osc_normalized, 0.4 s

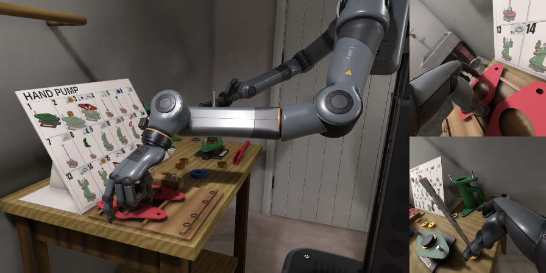R 567 13 71, -19 75 -64, 97 24 -1, 96, tips 17 -13 122, 29 106 123, 6 107 125, -18 107 121. L 469 618 15, -1 -1 -100, -27 -96 1, 49, tips 17 -2 124, 28 -91 125, 6 -44 69, -13 -41 61. Base. Camera 98 1086 326, 39 -88 -26, -91 -41 1

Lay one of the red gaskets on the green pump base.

[0.000, 0.000, 0.000, 0.000, 0.000, 0.000, -1.00, 0.000, 0.000, 0.000, 0.000, 0.000, 0.000, 0.000, 0.000, 0.000, 0.000, 0.000, 0.000, 0.001, 0.003, 0.022, 0.000, 0.000, 0.000, 0.04, -0.001, 0.009, -0.001, 0.000, -0.018, -0.002, 0.000, 0.000, 0.010, -0.001, 0.001, 0.009, 0.000, 0.000, 0.000]
